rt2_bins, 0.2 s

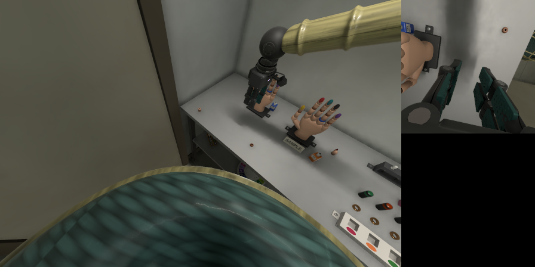R 644 14 925, 2 -1 -100, -90 44 -2, 33. Camera 115 28 1367, 51 23 -83, 41 -91 0

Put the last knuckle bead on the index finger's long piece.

0 99 118 104 129 129 128 179
